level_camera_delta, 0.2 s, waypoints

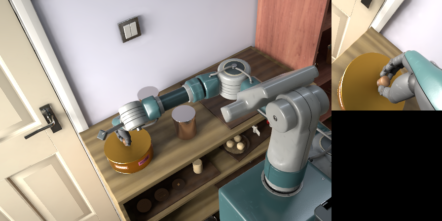R -256 813 718, -2 100 2, -56 -2 83, 16, tips 15 30 124, 24 61 126, 6 62 125, -10 43 56, -22 42 51. Base. Camera 900, -10 69 72, 99 14 0

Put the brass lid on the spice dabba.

R500500500501500500504t500497500i500502500m500502500r500499500l500500500 B500499500
